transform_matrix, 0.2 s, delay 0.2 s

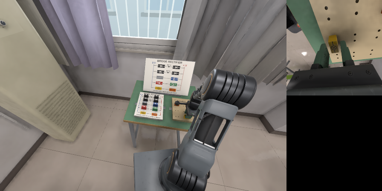R 393 -207 884, 0 0 -100, 96 -27 0, 30. Base. Camera 19 158 1529, 68 -7 -73, -10 -99 0
matrix: 0.267 0.964 0.002 0.393 0.964 -0.267 -0.003 -0.207 -0.002 0.002 -1.000 0.884; gripper: 0.030
base: 0.000 0.000 0.000

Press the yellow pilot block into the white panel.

matrix: 0.267 0.964 0.002 0.393 0.964 -0.267 -0.003 -0.207 -0.002 0.002 -1.000 0.863
